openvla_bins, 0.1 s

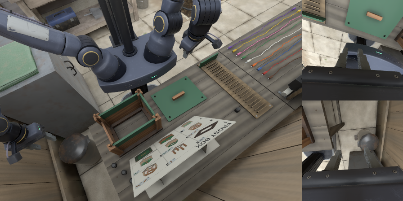R -443 177 603, 9 46 88, -84 51 -19, 56. L 168 -217 661, 0 25 97, -72 68 -17, 23. Base. Camera 777, -9 -46 -88

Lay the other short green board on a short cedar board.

128 128 128 128 128 128 131 140 121 133 126 122 115 54 128 128 128
